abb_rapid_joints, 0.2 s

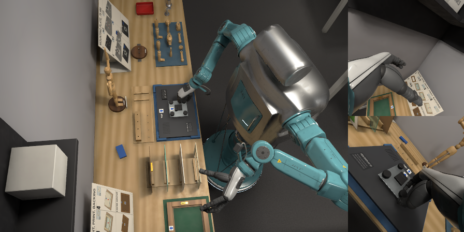R joints -23 47 -22 125 -3 -55 57, 287 -287 54, -3 1 -100, 100 -9 -3, 15, tips 15 25 124, 16 68 125, 7 44 70. L joints -16 120 45 125 65 -72 156, 510 310 608, 79 -37 -49, -37 -92 11, 96, tips 15 12 123, 21 -106 124, 4 -106 125. Torso joints 392. Base. Camera 705 472 1591, -19 -40 -90, -92 38 3
T_ROB_R: MoveAbsJ [-23.0,47.5,-21.6,124.9,-2.6,-55.4,56.8], vmax, fine, tool0;
T_ROB_R: g_MoveTo 15.4;
T_ROB_R: Set_thumb [15.3,25.5,124.4];
T_ROB_R: Set_index [15.9,67.9,125.5];
T_ROB_R: Set_middle [6.8,43.9,69.7];
T_ROB_L: MoveAbsJ [-16.0,120.0,45.3,124.9,64.6,-71.6,155.9], vmax, fine, tool0;
T_ROB_L: g_MoveTo 96.0;
T_ROB_L: Set_thumb [15.2,12.0,123.1];
T_ROB_L: Set_index [21.2,-105.6,124.2];
T_ROB_L: Set_middle [4.1,-106.2,125.3];
Set_torso [392.2];
Set_base [0.0,0.0,0.0];

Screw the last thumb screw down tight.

T_ROB_R: MoveAbsJ [-22.9,47.4,-21.6,125.0,-2.6,-55.5,56.8], vmax, fine, tool0;
T_ROB_R: g_MoveTo 8.6;
T_ROB_R: Set_thumb [-0.7,31.5,124.4];
T_ROB_R: Set_index [29.9,61.9,125.5];
T_ROB_R: Set_middle [6.8,43.8,69.8];
T_ROB_L: MoveAbsJ [-16.0,120.0,45.3,124.9,64.6,-71.6,155.8], vmax, fine, tool0;
Set_base [0.0,-0.2,0.0];
